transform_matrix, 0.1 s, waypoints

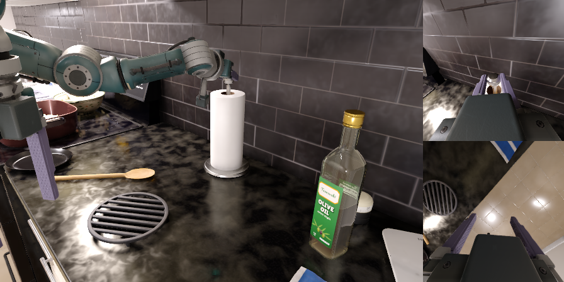R 295 23 231, 0 0 -100, 0 -100 0, 80. L 470 588 285, 19 92 -33, 98 -20 0, 30. Camera 555 -212 436, -15 91 -39, 99 16 0
right matrix: 1.000 0.000 0.000 0.295 0.000 -1.000 0.000 0.023 0.000 0.000 -1.000 0.231; gripper: 0.080
left matrix: 0.068 0.979 0.191 0.470 0.325 -0.202 0.924 0.588 0.943 -0.001 -0.332 0.285; gripper: 0.030

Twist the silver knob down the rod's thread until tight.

right matrix: 1.000 0.000 0.000 0.294 0.000 -1.000 0.000 0.022 0.000 0.000 -1.000 0.231
left matrix: 0.071 0.979 0.191 0.470 0.324 -0.204 0.924 0.589 0.943 -0.003 -0.332 0.284; gripper: 0.023
